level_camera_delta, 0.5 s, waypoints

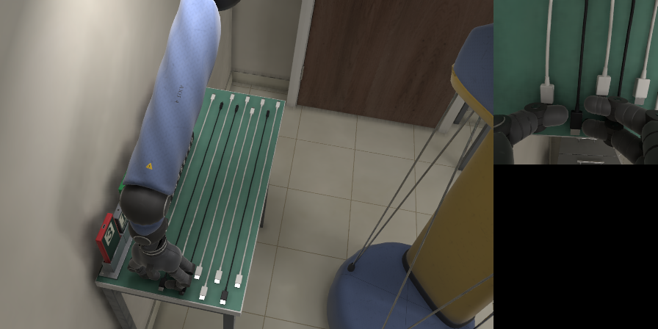R -158 1084 472, 2 100 1, 98 -2 -18, 17, tips 0 -21 159, 15 19 161, -15 19 160. Base. Camera 1889, 3 79 61, 100 -4 0

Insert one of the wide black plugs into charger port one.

R502502502500500500503t500498501i500502501m500500500 B500500500
